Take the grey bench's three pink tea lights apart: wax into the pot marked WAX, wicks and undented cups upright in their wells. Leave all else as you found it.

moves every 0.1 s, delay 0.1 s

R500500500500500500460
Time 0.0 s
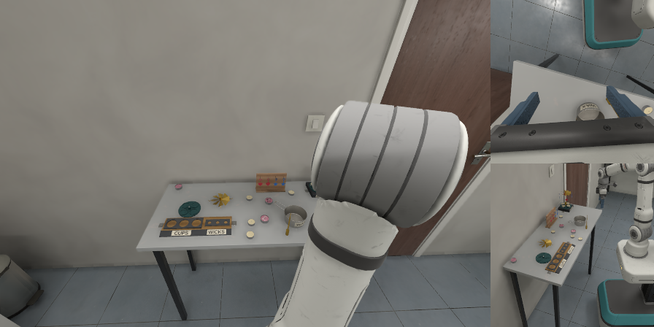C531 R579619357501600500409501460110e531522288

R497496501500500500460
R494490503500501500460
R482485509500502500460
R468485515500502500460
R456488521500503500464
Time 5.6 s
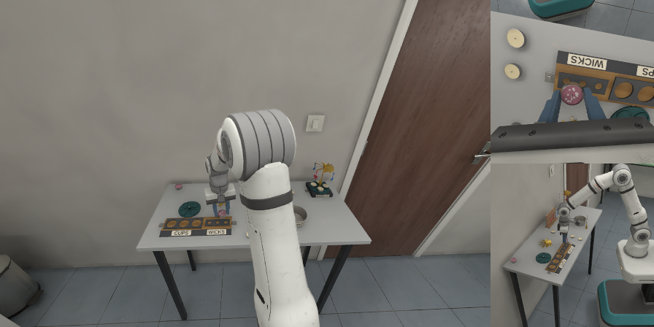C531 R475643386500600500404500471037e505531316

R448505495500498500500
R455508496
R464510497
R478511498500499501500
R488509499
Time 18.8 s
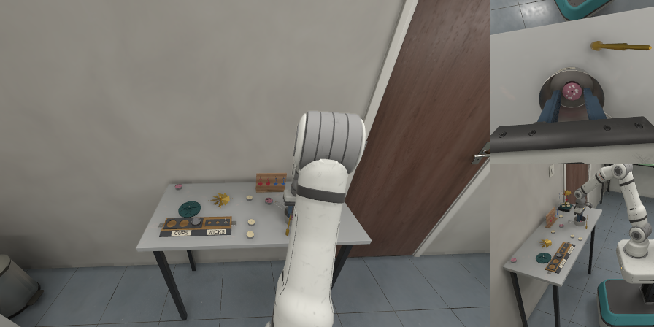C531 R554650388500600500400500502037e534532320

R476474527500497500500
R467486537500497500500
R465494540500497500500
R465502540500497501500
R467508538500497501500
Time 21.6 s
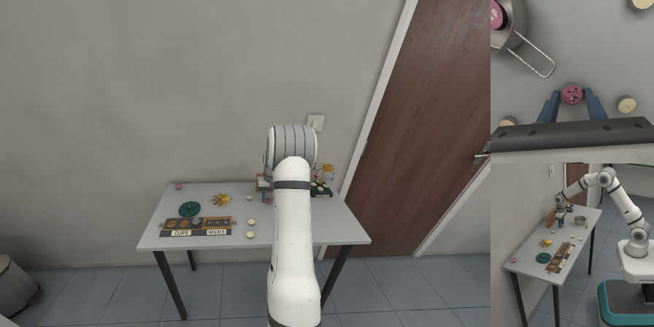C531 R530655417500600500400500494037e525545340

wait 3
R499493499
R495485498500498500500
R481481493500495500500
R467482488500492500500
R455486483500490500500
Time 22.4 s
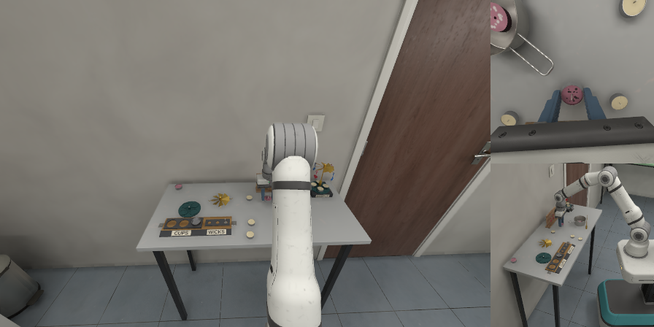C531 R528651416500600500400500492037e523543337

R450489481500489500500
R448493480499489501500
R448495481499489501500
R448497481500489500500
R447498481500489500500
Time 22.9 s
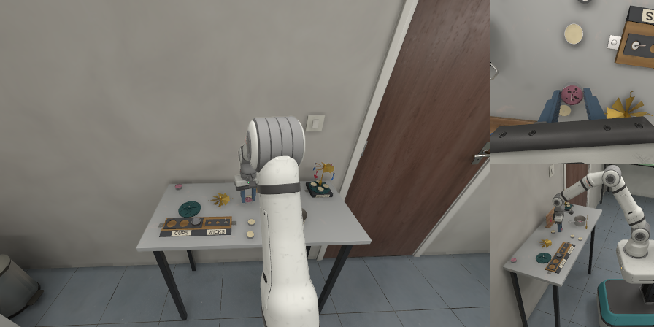C531 R502645407500600500404500472037e513537329

R447499481500489501500
R448500481500489501500
R448500480500489500500
R448500480500489500500
R448501481499489501500
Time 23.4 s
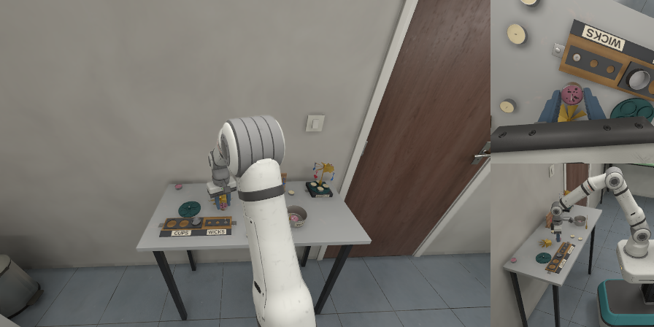C531 R478645398500600500410500456037e502536324

R448502481499489501500
R448503481500489500500
R450504481500489500500
R457505484500490501500
R465506487500492501500
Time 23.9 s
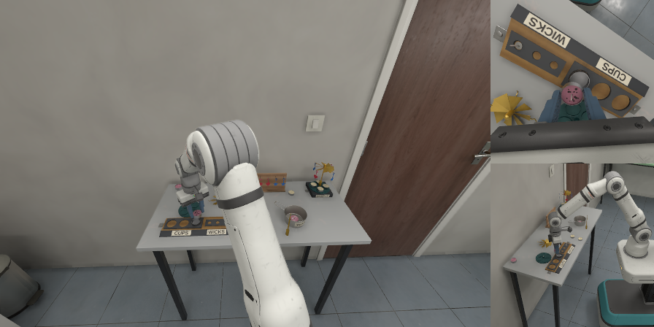C531 R452646389501600500421501439037e491538322

R477507491500495501500
R486507494500497500500
R495505498
hold
R500500500
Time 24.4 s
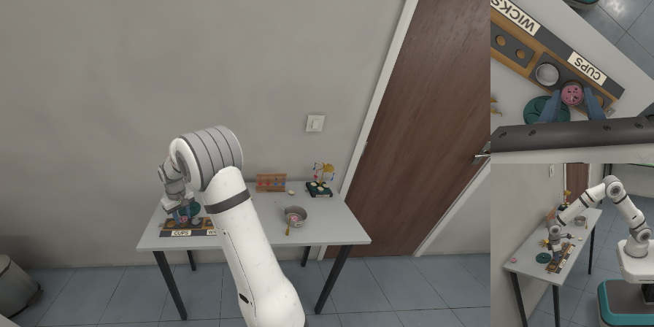C531 R438649384500600500428500431037e485540322

hold
R500500500
R500503500
R500506501
R500507500
R500506500
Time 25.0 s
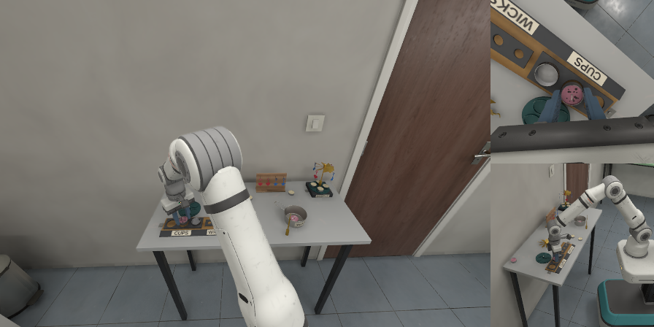C531 R438650384500600500428500431037e484541322

R500505500
R500504500
hold
hold
hold
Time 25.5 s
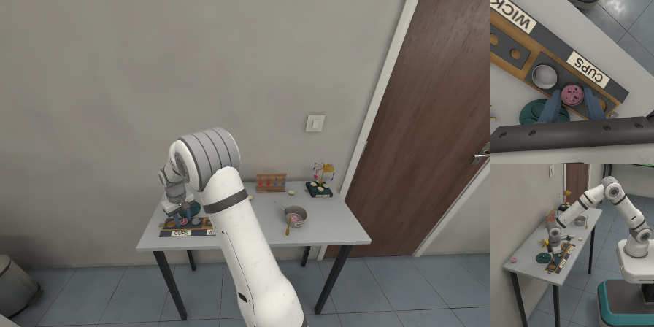C531 R438653384500600500428500431037e484542323

R500500500500500500504
hold
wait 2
R500499500
R500497500
R500494500
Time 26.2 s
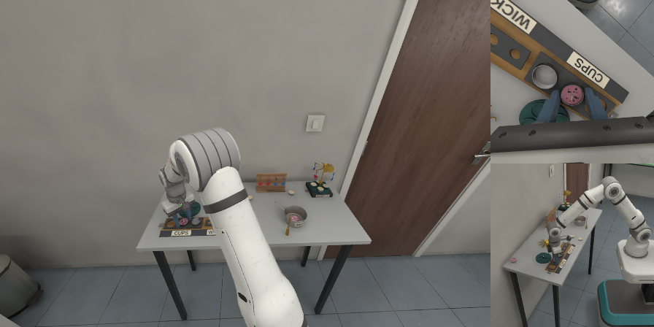C531 R438653384500600500428500431041e484542323

R500493500
R500494500
R500496500
hold
hold
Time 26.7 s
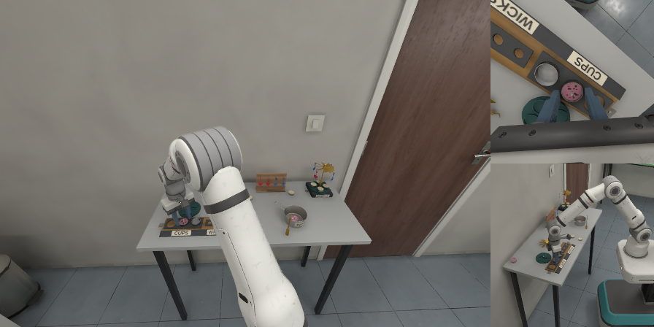C531 R438650384500600500428500431041e484541322

hold
R500500500500500500460
hold
hold
hold
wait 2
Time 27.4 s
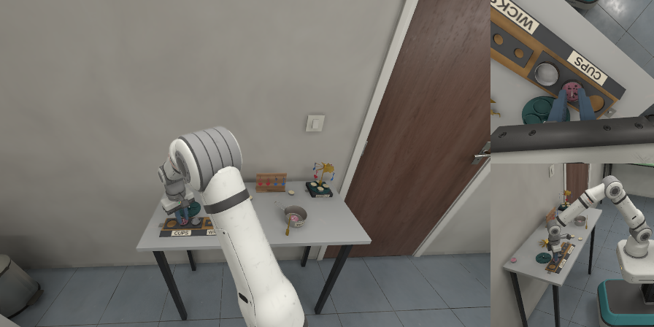C531 R438650384500600500428500431013e484541322

hold
hold
R500497500
R500493500
R501487500
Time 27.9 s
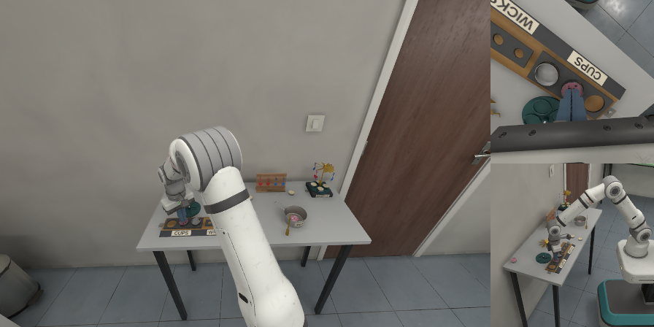C531 R438650384500600500428500431001e484541322

R502482500
R511480500500502500500
R525482501500504500500
R540487502500505500500
R549494502500506500500
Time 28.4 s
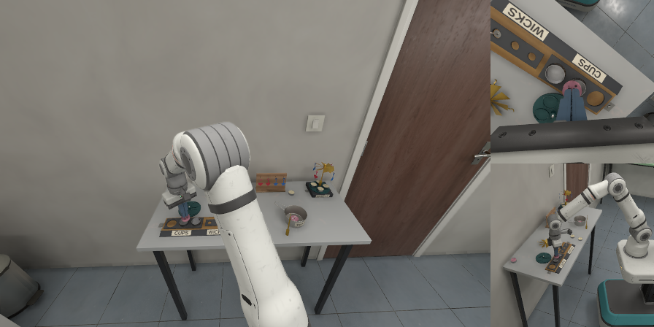C531 R443642384500600500426500433001e489537319

R551499501500507500500
R551501501500506500500
R544506502500505500500
R534513501500505499500
R520517501500504499500
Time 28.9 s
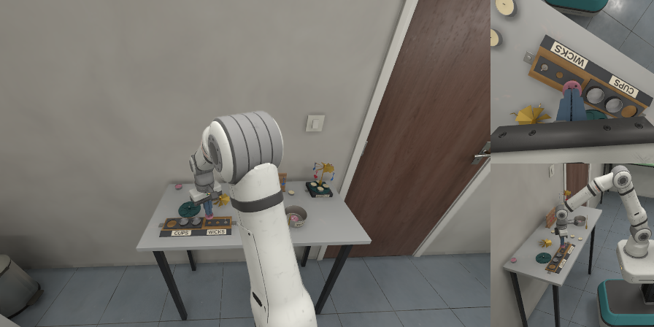C531 R465641385499600500420500440001e501532315

R510516500
R503511500500501500500
hold
hold
hold
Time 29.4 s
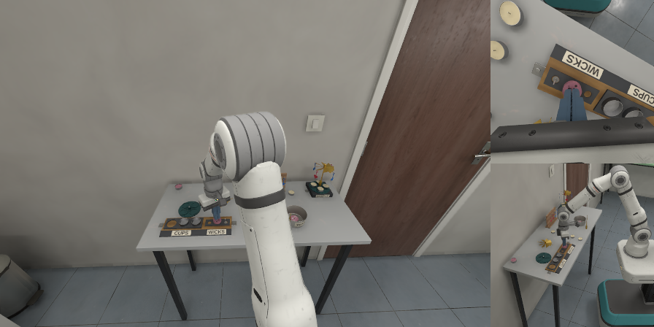C531 R473648385500600500417500444001e502533318

R500503500
R500505500
R500506500
R500504500
R500503500
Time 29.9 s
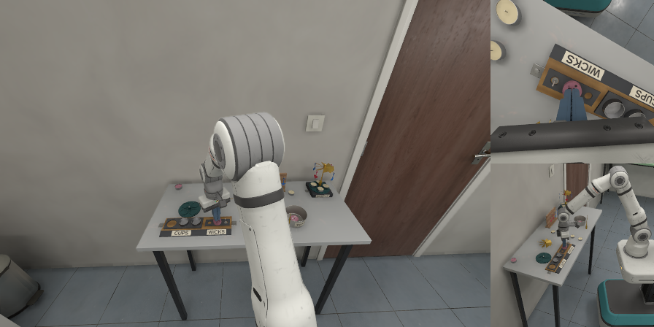C531 R472650385500600500417500444001e501533319

hold
hold
hold
R500499500500500500540
hold
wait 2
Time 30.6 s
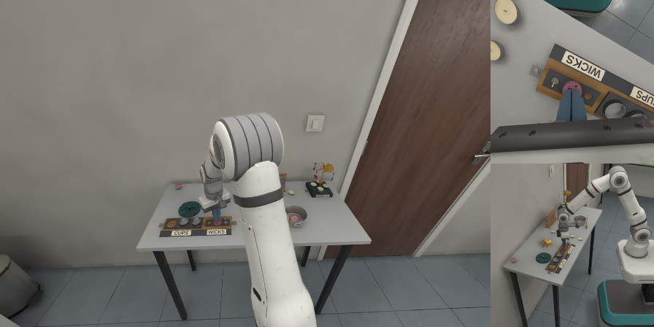C531 R472650385500600500417500444005e501533319

hold
hold
hold
hold
R500502500
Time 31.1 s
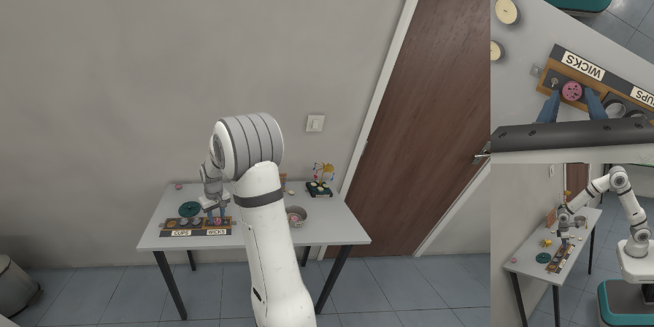C531 R472650385500600500417500444041e501533319

R500505500
R501507500
R501507499
R500505499
hold
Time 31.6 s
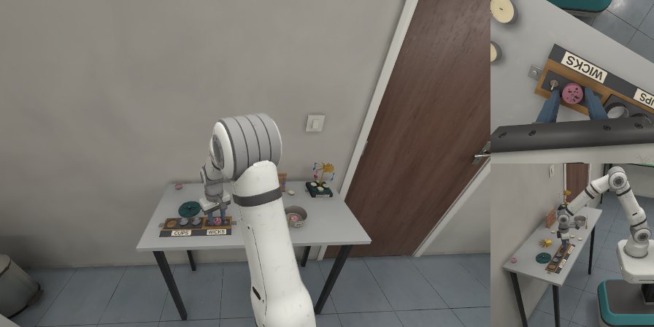C531 R473652385500600500417500444041e501534320

R500501500
hold
hold
R500500500500500500490
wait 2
R500499500
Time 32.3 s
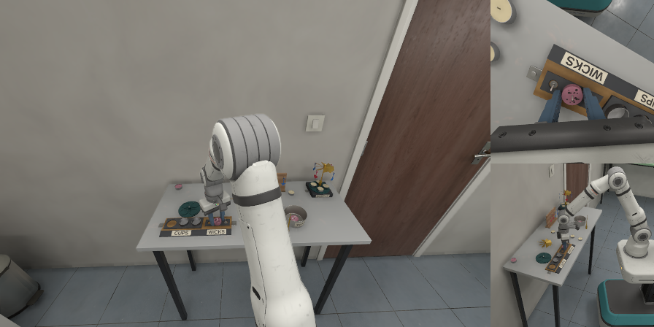C531 R473653385500600500417500444033e500534321

R500496500
R500490500
R500485500
R500482500
R506480500500502500500
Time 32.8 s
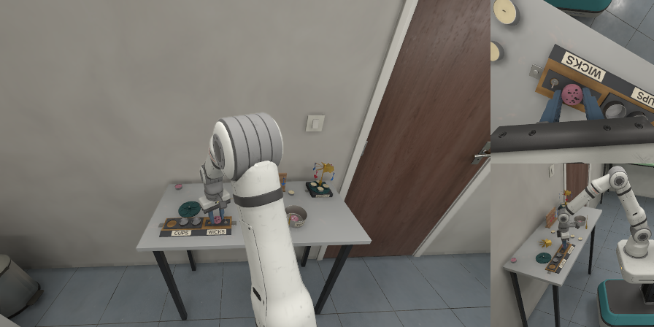C531 R473650385500600500417500444033e501533319

R517479501500504500500
R532481501500506500500
R544487502500508500500
R552492503500509500500
R555495503500510500500
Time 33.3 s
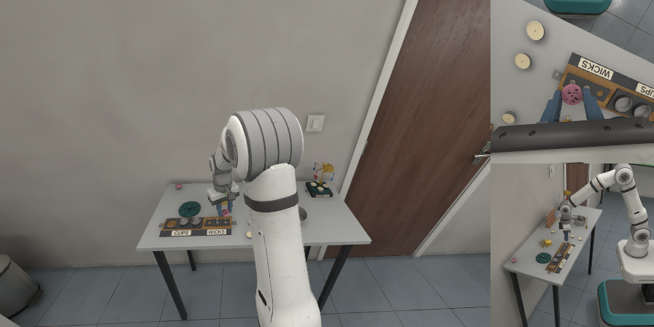C531 R484641385500600500413500451033e508529313

R555497503500510500500
R555498503500510499500
R555499503500510499500
R555499503500510499500
R555500503500510500500
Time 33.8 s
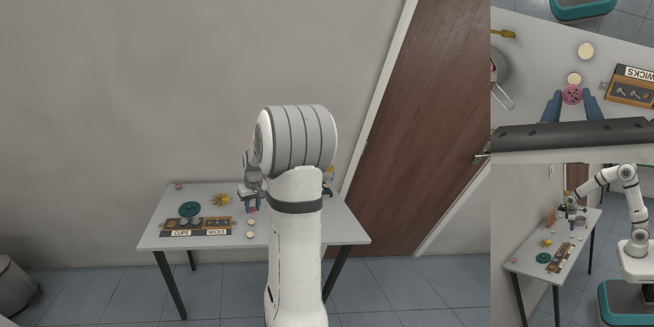C531 R512639386500600500406500467033e518528311

R555501503500510500500
R554501503500510499500
R553502502500510499500
R548503502500509499500
R541503502500507499500
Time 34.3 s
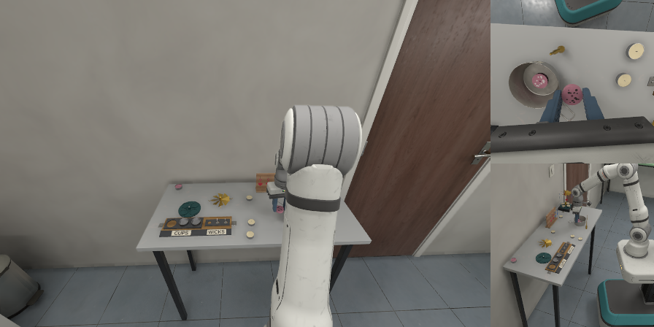C531 R539640388500600500401500484033e527528313

R531503502500505499500
R520505501500504500500
R511504501
R504502500
R501500500500500499500
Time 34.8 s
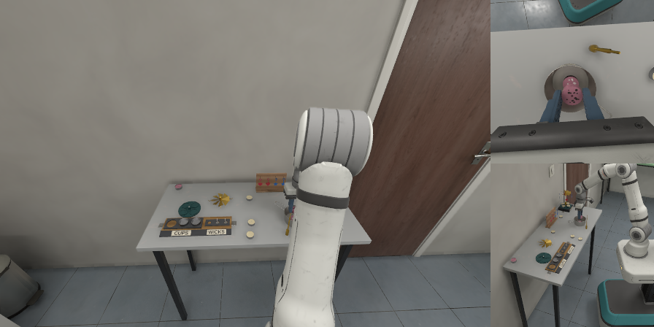C531 R553642388499600500400499493033e532530316

hold
hold
R501507500
R501515501
R501521501
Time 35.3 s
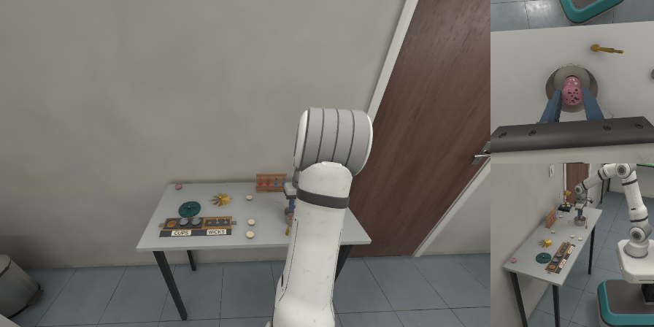C531 R554643388500600500400500493033e533530316

R500521500
R500516499
R500511500
R500505500
R500502500
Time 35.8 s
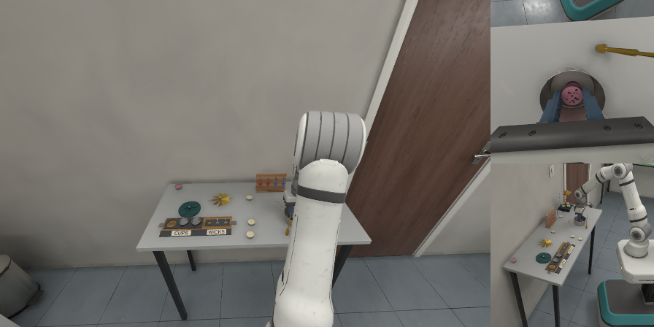C531 R554651388500600500400500493033e534533321

hold
hold
R500500500500500500504
hold
hold
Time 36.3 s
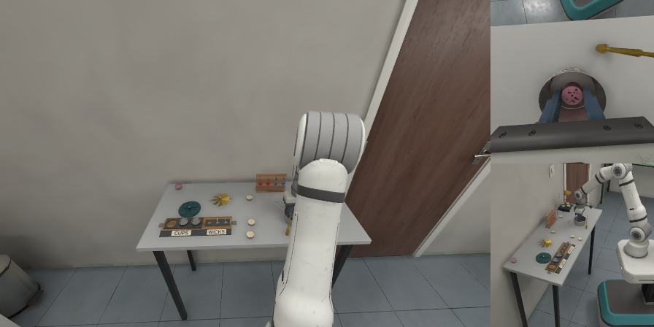C531 R554652388500600500400500493037e534533321

hold
R500496500
R500489500
R498478501
R494468502
R483466507501499501500
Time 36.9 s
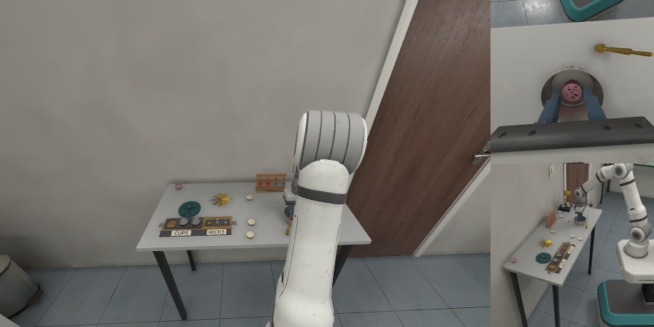C531 R554648389500600500400500493037e533532319

R466471513503497501500
R453480519503496501500
R447488521503496501500
R447493522503496501500
R446496521503496501500
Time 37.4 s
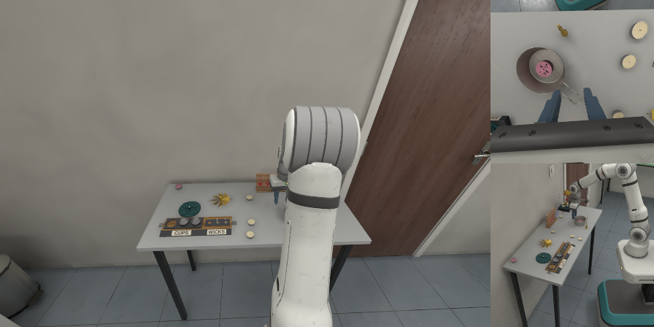C531 R537635396499600504401500489037e526529315

R445497521504496501500
R446499521504497501500
R446500521504497501500
R446501522503496502500
R446502522503496502500
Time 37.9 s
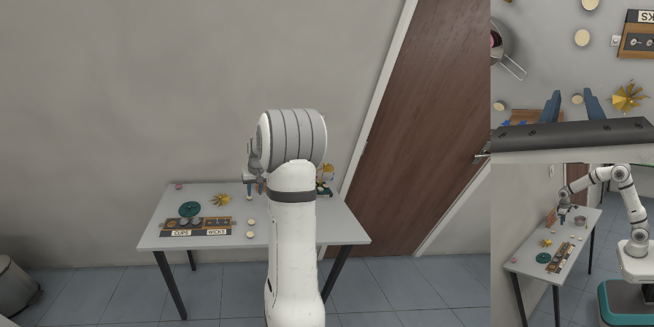C531 R512634406498600509401500483037e517532320

R446502521503496501500
R446502521504496501500
R446503521504496501500
R447503522504497502500
R446504521503497502500
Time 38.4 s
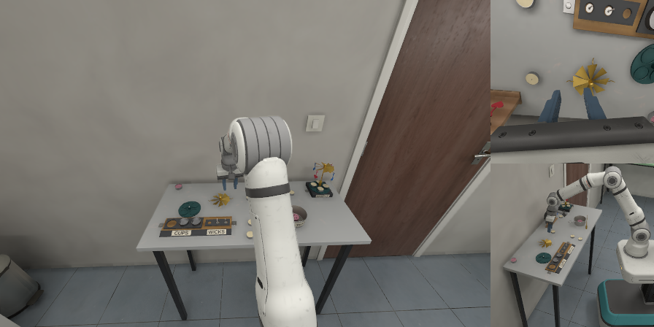C531 R482635418495599515403499476037e506538328

R447504521503496501500
R446504521504496501500
R446505521504496501500
R447505521504496501500
R447506521504496501500
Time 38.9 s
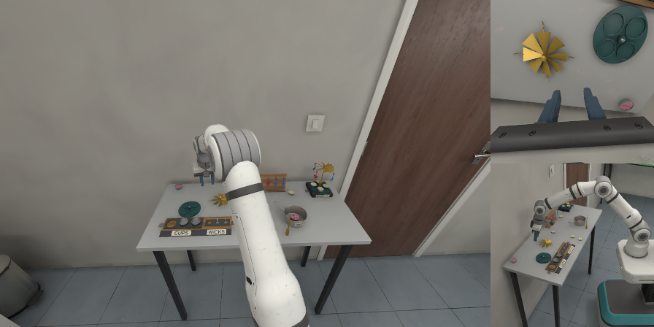C531 R454637429493598520405499470037e493548338

R447506521504496502500
R447508520503496502500
R448510520503497501500
R452511518503497501500
R460512516503497501500
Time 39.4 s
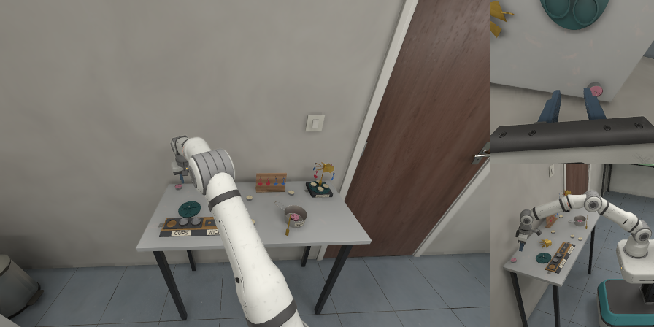C531 R427641440490596525407500463037e478566347

R472511512503497501500
R482511507
R491508503
hold
hold
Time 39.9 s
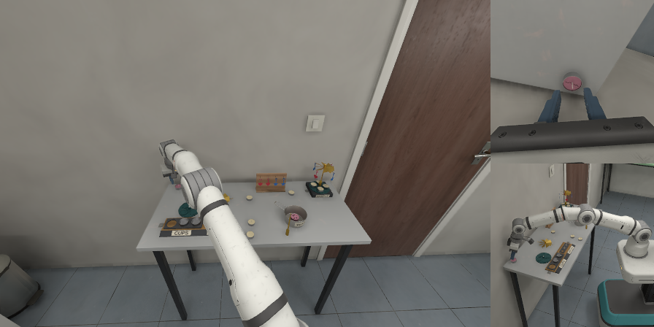C531 R414646446488595528408500460037e470581351

hold
hold
hold
R500505501500500500508
R499511502
R499515502
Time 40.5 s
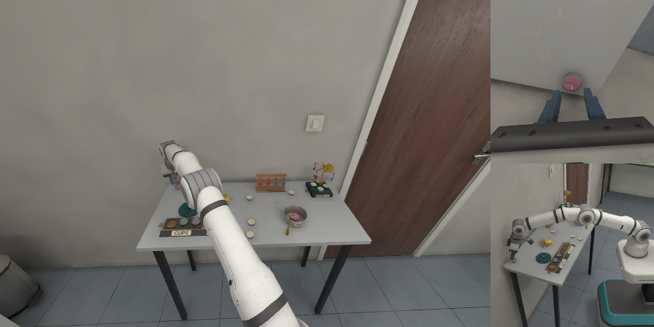C531 R414647446488595528408500460037e470582352

R499514501
R500511500
R500507500
R500503500
hold
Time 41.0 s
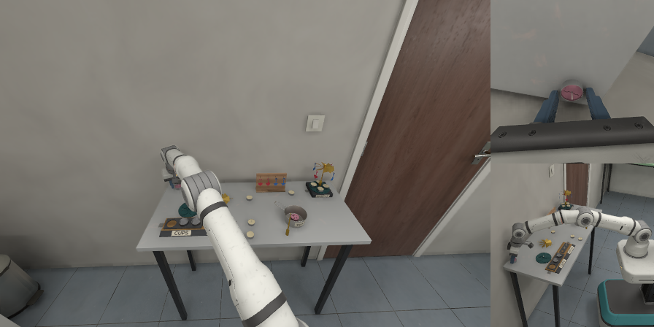C531 R413653446488595528408500460045e470585353

hold
hold
R500499499500500500490
hold
hold
hold
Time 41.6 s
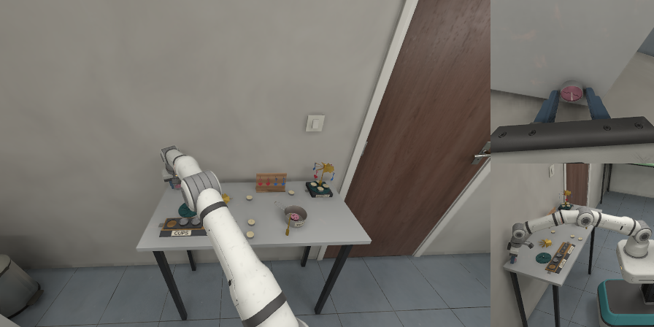C531 R413654446488595528408500460045e470584353

hold
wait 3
R501493499
R501486495501499500500
R504481481501496500500
R506483465500494500500
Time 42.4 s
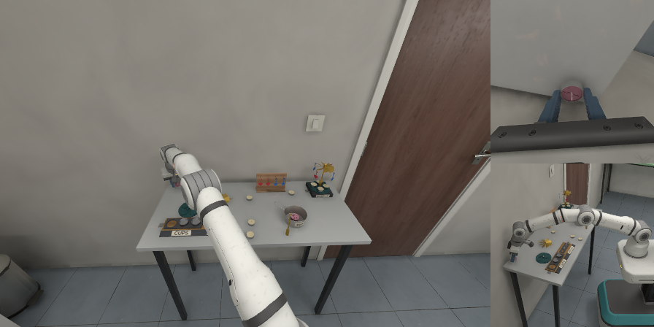C532 R413651446488595528409500460037e470582352

R509486453500492500500
R509491448500492500500
R510496446499492500500
R511498446499491500500
R511500446499491500500
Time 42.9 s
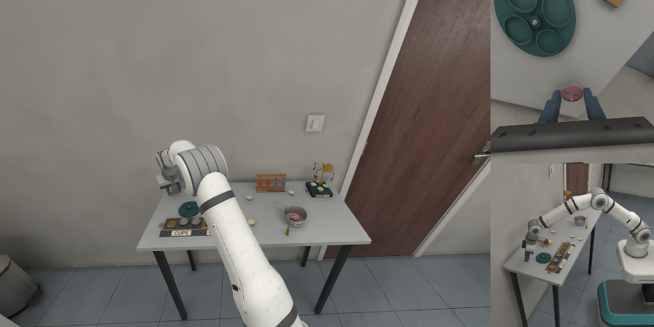C531 R418645421484595527415500447037e476556337

R510500445499492500500
R510501446499492500500
R510502448500492500500
R509503455500493500500
R507505464499494499500
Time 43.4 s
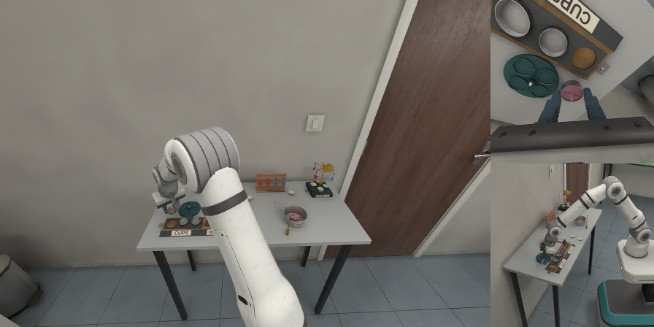C531 R423646393479595524424500435037e483541321

R504506476499496499500
R503506485500497500500
hold
hold
R499500500499500500500
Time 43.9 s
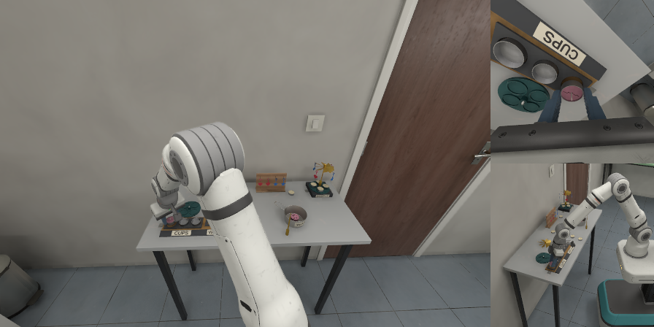C531 R425648384478595523428500431037e485537315

hold
hold
R500504501
R500508501
R500509501
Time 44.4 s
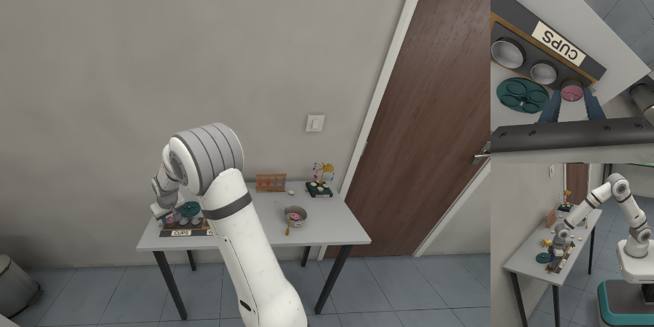C531 R425650384478595522428500431037e485537316

R500507500
hold
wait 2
R500500500500500500504
hold
hold
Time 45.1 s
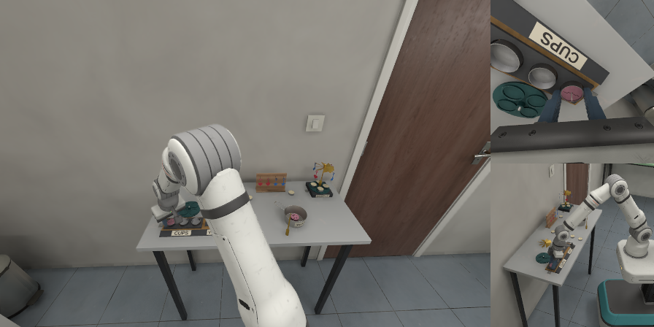C531 R425652384479595522428500431037e484538317

hold
R501499499498500498500
R501498499494500494500
R501497499491500491500
R501497499489500489500
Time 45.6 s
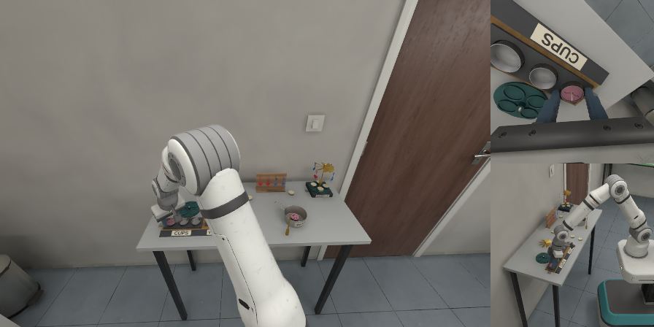C531 R425652384482597519428500431041e483539318

R501496499489500489500
R501496499489500490500
R501497499492500492500
hold
hold
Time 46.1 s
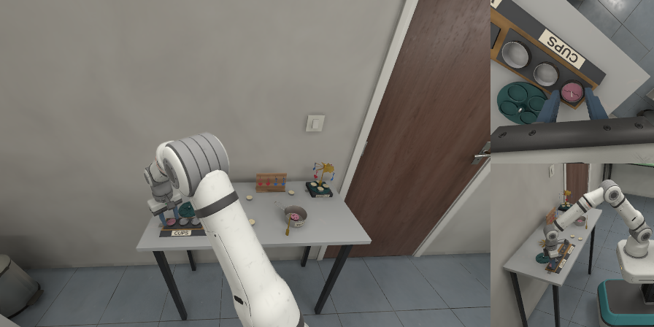C531 R425650384499600501428500431041e478544323

hold
hold
R500500500500500500460
hold
hold
hold
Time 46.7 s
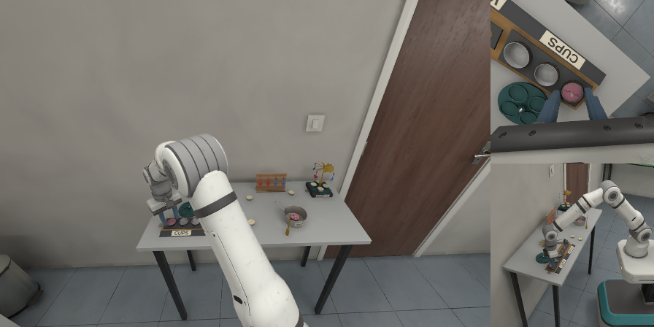C531 R425650384500600500428500431035e478545323

hold
hold
hold
hold
R500497500
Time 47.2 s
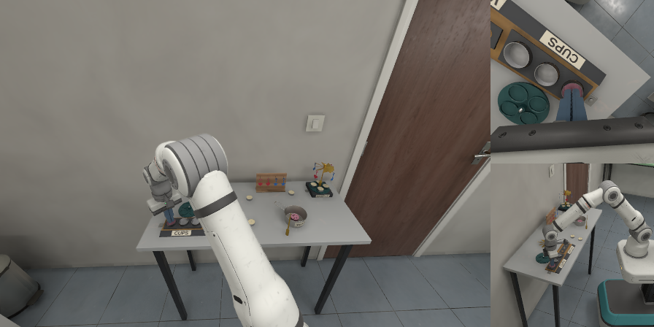C531 R425650384500600500428500431000e478545323

R500492500
R501484500
R502479500500501500500
R511474500500503500500
R525472501500504500500
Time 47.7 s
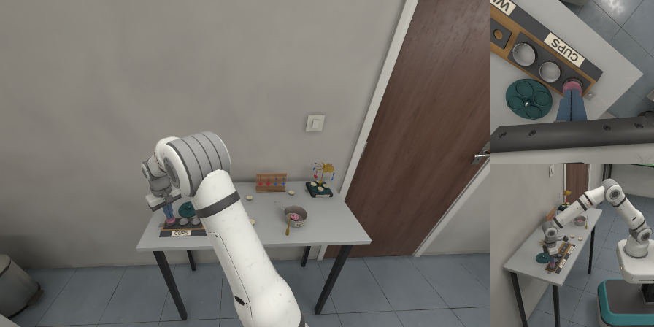C531 R426644384500600500427500432001e479543322

R540478501500505500500
R551492502499506500500
R555505502499506500500
R555512502500506500500
R549516501500505499500
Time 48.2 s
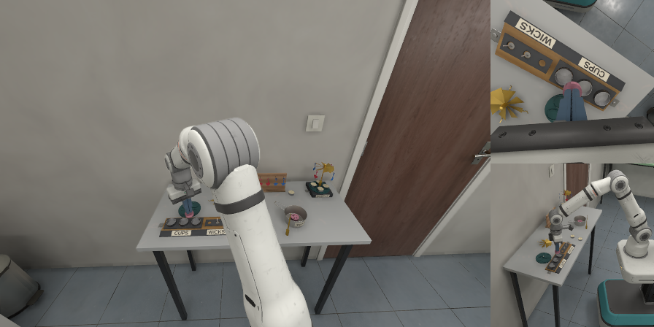C531 R448638384499600500421499439001e491535317

R541518501500505499500
R529518501500504499500
R516515500
R506511500500501500500
hold
